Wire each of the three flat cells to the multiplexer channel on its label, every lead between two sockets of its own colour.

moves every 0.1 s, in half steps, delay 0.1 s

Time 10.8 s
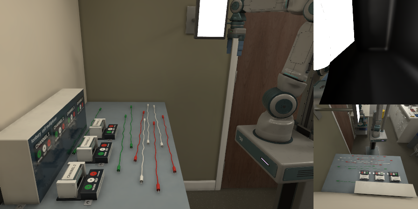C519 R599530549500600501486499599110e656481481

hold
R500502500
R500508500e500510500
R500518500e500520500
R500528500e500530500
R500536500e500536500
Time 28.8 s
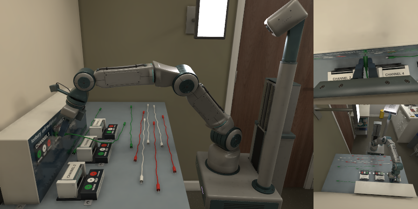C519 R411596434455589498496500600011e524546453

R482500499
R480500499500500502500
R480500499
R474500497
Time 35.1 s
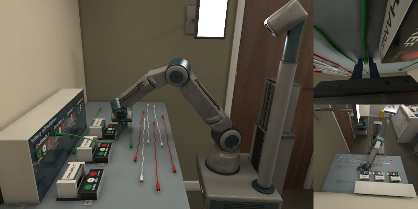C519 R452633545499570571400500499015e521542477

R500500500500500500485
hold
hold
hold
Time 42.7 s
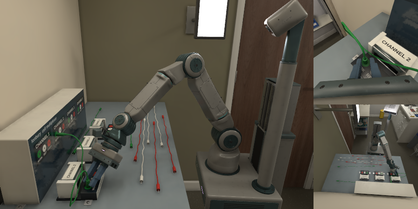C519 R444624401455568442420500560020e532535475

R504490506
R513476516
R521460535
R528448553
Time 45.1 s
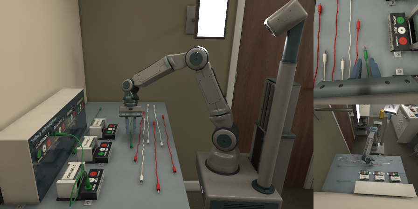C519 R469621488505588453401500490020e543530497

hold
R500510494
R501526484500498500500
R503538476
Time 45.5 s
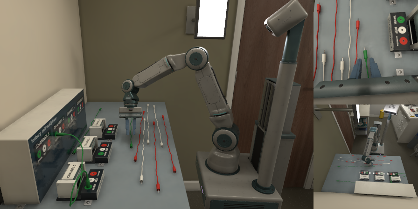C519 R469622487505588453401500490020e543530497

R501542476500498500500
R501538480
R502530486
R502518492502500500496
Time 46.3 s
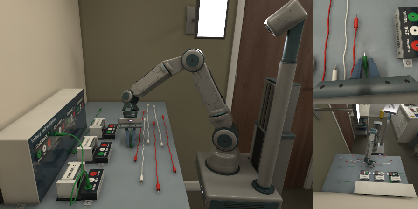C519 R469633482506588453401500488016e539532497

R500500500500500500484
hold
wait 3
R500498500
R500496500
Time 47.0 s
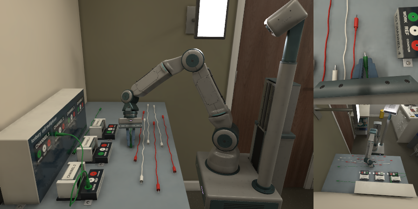C519 R469633482506588453401500488011e539532497

R496484498
R492468498
R488454496
R486450496
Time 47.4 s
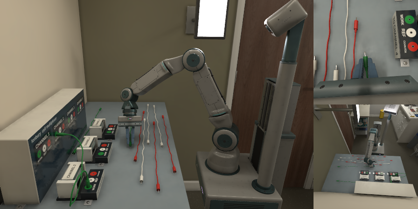C519 R469629481506588454401500489011e540531497

R490466496
hold
hold
hold
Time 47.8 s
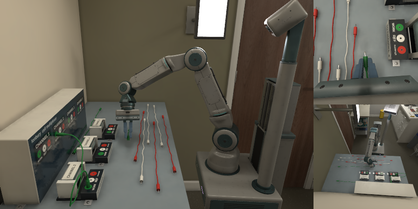C519 R467622481506588454401500488011e542530496

R498490500500508500500
R496478500500518500500
R490468496500528500500
R480464493500534500500
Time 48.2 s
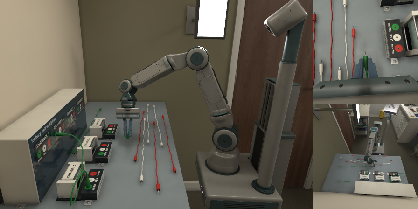C519 R466619481502588453400501497011e543530495

R470466491500536500500
R464470489500536500500
R460476487500536502500
R459476485500538502500
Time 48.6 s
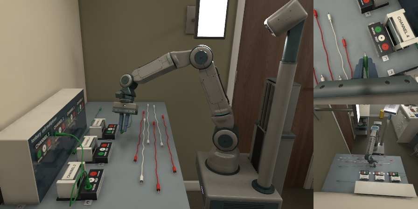C519 R459612479489588455403501524011e547528493

R460476487500538500500
R460476487500538500500
R460478487500538500500
R460478487502538500500
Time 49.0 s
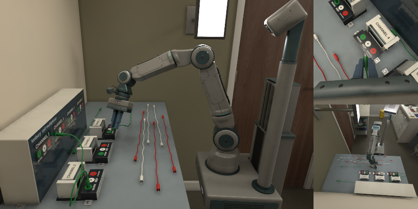C519 R450607476477588459414501550011e547527490

R460478489502538500500
R460478487500536500500
R460476489500536502500
R460476489500538502500
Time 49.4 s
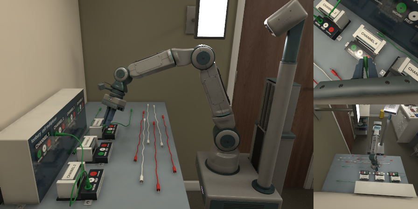C519 R442602473467589468431501572011e547527487

R462476487500538500500
R462478489500538500500
R462478489500538500500
R462478489500538500500e481508471
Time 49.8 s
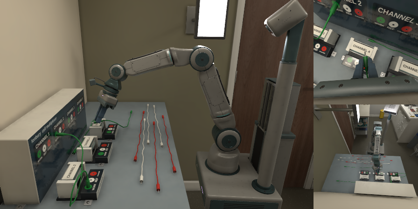C519 R433598471459589479454500589011e544528484

R458482491500538500500
R456488491500538500500
R456496495500536500500
R454500498500532500500
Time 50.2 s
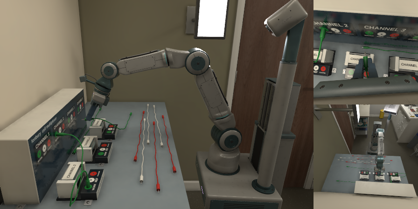C519 R424594469456589491480500598011e539531478

R452506498500524500500
R454510500500514502500
R472508499
hold
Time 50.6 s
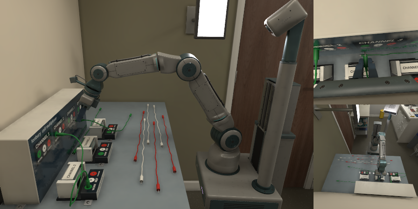C519 R414596469454589498495500600011e530536474

R500498500500500500500
hold
hold
hold
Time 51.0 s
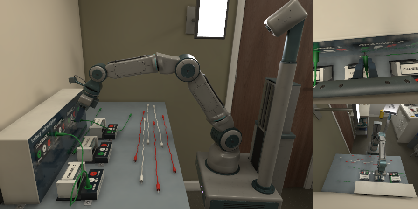C519 R414596469454589498495500600011e529537473

R496500502
R492500502
R490500500500500498500
R490498500
R488498500
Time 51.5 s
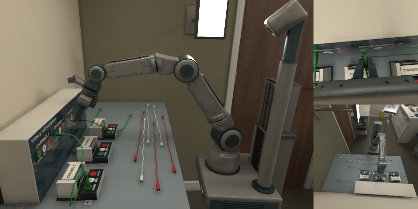C519 R413596469455589498495500600011e527538473

R488500500
R488500498
R488500498
R486500498
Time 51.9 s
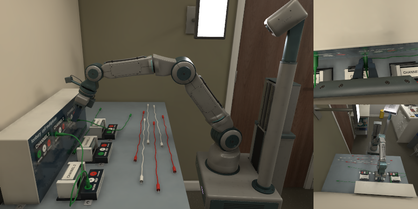C519 R410596469455589498495500600011e525540473

R484500499
R484500499
R482502499
R478502499
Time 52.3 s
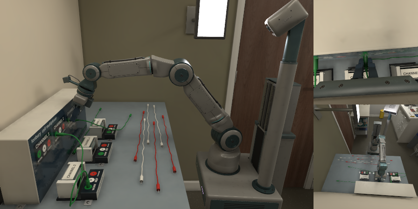C519 R409596469456590498495500600011e522542473

R476502499
R476502499
R496504500500500500500
hold
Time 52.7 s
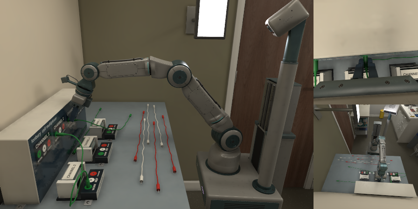C519 R408596469458591498495500600011e520543473

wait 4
R498502500
hold
hold
R498504500500500500510
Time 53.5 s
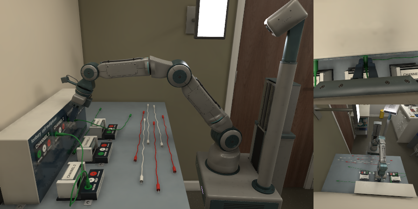C519 R408596469457590498495500600011e521543473

hold
hold
hold
R508488500
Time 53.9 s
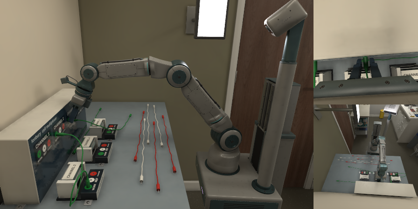C519 R407597469458591498495500600021e521543473

R518474501500496498500
R532462513500490492500
R545462529502484486500
R549474544503478480500
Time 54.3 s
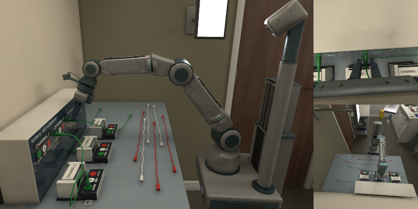C519 R411592470460592497492500600021e523541475

R548496558505472476500
R540514569505470476500
R538522573507472476500
R536526571507472476500
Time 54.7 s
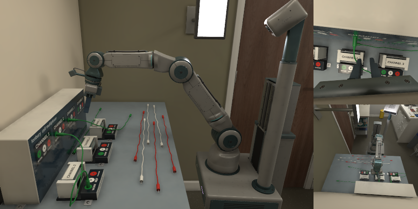C519 R421590481476597493473500596021e524540481

R534528571509472476500
R532526573511472478500
R534524573513470478500
R532524573513470478500
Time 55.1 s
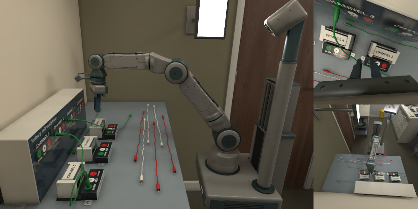C519 R429595497494600497453500588021e520543487

R532524573513472480500
R532524575515472481500
R532524575517472481500
R530524575519472481500
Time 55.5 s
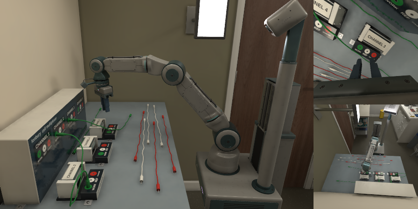C519 R435600511507600505437501578021e518545492

R530524575519472483500
R530522575520470485500
R531522577520470485500
R529522577522472487500
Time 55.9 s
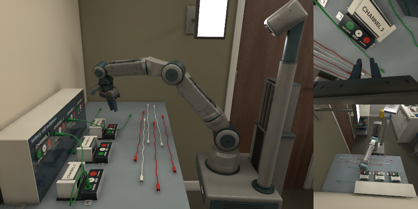C519 R442605527517596521422500563021e518545494

R527520577522472487500
R527520575522472489500
R527522577522472491500
R527522575524472491500
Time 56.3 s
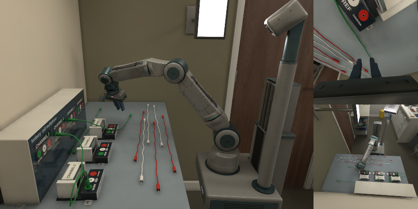C519 R449610546520589542409500542021e521543495

R525522575524470493500
R520528569524470493500
R518532565524474495500
R512536552520478497500
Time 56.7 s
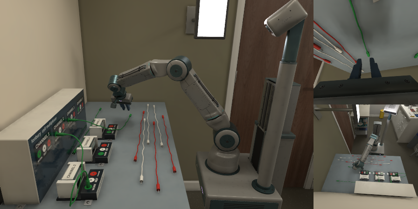C519 R454616562513579560402500521021e524541495

R505534536516482499500
R501524518510488500500
R498512506504494500500
hold
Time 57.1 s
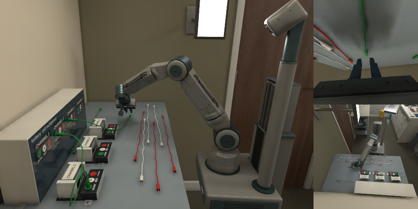C519 R456623570506571570400500508021e524541495

hold
hold
R503512516
R503526532
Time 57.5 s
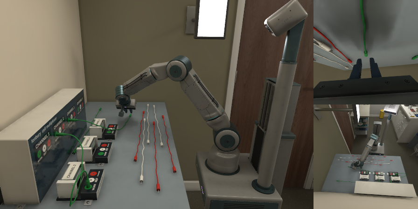C519 R456623570505571570400500507021e524541495

R501536538
R501534534
R501526526
R501520518502500500495
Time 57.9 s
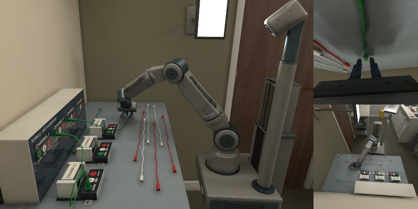C519 R456630578505571570400500507021e520544498

R500512510
R500506506
hold
hold
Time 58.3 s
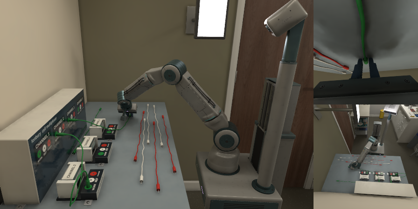C519 R456633580505570571400500507016e519546499

R500500500500500500484
hold
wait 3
R500498500
R500494498
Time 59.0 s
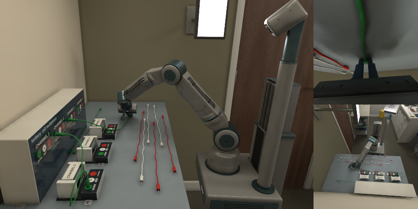C519 R456633580505570571400500507011e519546499

R500482494
R498470490
R498456488
R498450486
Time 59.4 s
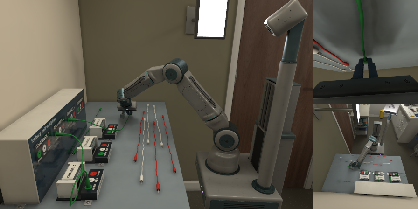C519 R456628579505570571400500507011e520545499

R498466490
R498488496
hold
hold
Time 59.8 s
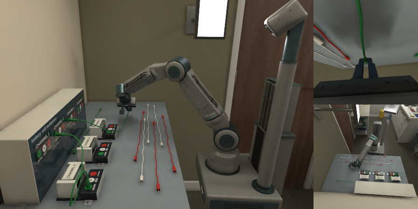C519 R456622577505570571400500507011e523542498

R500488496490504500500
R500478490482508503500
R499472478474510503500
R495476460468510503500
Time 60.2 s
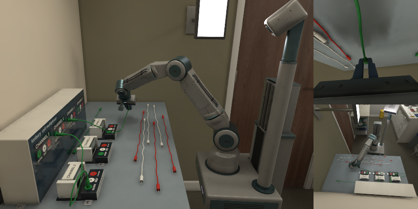C519 R456619576507576564401500511011e524542499

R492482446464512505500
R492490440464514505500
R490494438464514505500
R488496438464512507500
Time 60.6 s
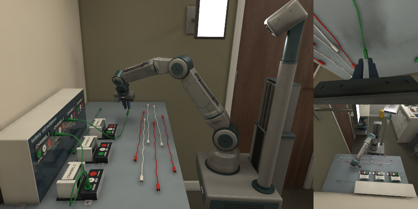C519 R454616566509589545402500519012e526541503

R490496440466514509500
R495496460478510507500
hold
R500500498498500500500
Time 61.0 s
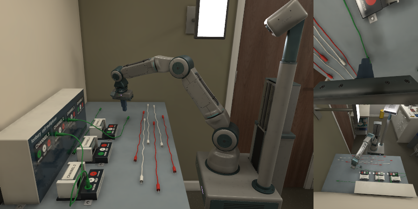C519 R452615554506597523404500528000e527541505

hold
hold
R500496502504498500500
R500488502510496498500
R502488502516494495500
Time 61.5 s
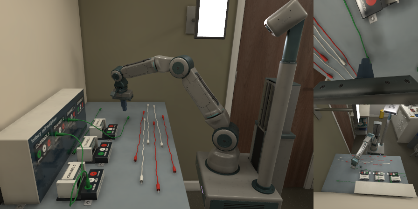C519 R452614554507597525404500527000e528540505

R504494504520492495500
R506506504526490495500
R506518504530488493510
R504526506532486493509
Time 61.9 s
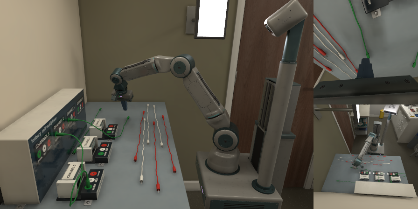C519 R453614555508591541402500520000e528539500

R502530514532488495513
R503526518530488497500
R501524518528488497504
R499518516524490497500
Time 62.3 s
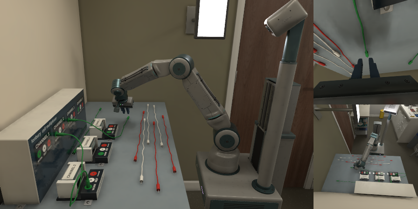C519 R453620558506579561401500511020e527539495

R498514512520492497500
R500508508514496500500
hold
R500500502
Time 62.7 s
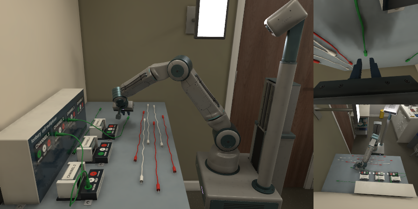C519 R453623560504571571400500506020e524540491

hold
hold
R500508510
R501522526
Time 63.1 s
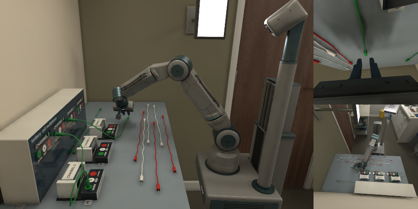C519 R453623560504571571400500506020e524540491

R501532536
R503534536
R501530528
R501524520500500500496
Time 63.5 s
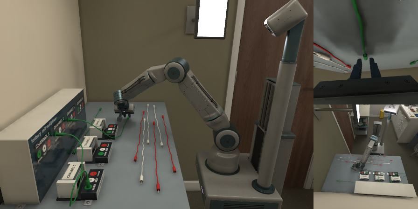C519 R454630567505571571400500506020e521543494

R500514514
R502508508
hold
hold
